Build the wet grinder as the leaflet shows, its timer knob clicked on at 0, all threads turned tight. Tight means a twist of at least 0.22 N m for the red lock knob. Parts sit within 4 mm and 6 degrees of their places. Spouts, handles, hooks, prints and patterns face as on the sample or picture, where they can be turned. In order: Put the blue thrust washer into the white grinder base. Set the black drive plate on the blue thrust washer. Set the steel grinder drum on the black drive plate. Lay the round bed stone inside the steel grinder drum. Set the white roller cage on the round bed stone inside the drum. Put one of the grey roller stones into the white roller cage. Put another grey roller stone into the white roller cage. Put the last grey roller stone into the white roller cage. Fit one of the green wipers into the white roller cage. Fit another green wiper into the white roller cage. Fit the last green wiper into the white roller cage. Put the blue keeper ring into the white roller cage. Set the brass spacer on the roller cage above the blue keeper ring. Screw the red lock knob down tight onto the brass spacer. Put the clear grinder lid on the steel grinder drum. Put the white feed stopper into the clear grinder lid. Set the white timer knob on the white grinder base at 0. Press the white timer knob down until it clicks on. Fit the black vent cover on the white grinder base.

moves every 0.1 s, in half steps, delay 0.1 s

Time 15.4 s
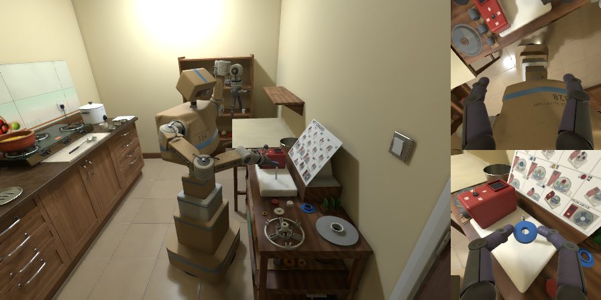C526 R565654520563549560569500428040t500471646i500527647e472619452 L514587559500600500459500409126t500575646i500426647e491528613

hold
hold
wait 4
R497498500
hold
hold
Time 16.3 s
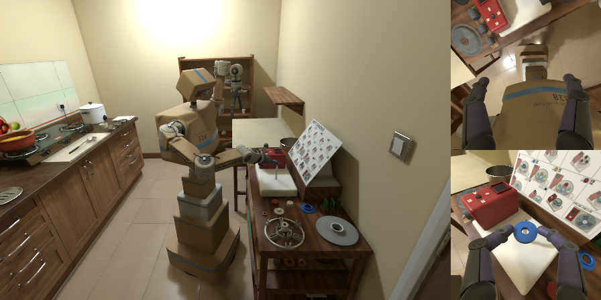C526 R565653521563549560569500428040t500471646i500527646e472619453 L514586559500600500459500409126t500575646i500426647e491528613

hold
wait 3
R512498516
R526498528
R534500537e535506544
R535504538e535508547
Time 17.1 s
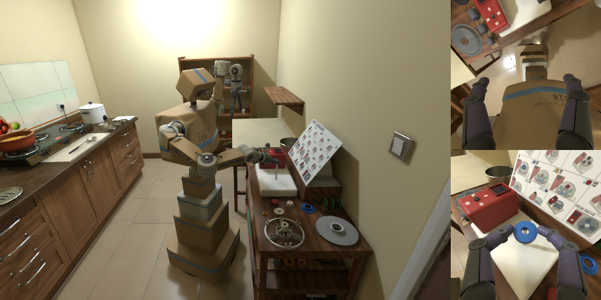C526 R570654525563549561569500428040t500471646i500527646e476619458 L514586559500600500459500409126t500575646i500426647e491528613

R524510529
R512514516
R503516506
R499518501
R497518500
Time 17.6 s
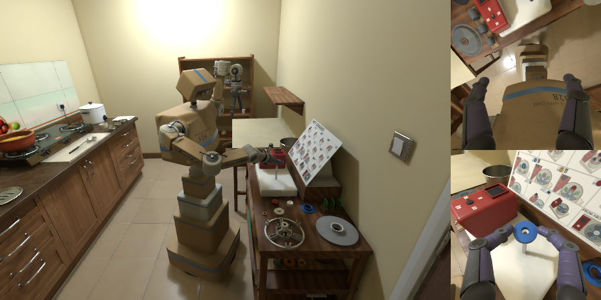C526 R574658529563549560569500428040t500471646i500527646e479622463 L514586559500600500459500409126t500575646i500426647e490529613

R499518501
R497516503
R497518503
R499518501
R499518501
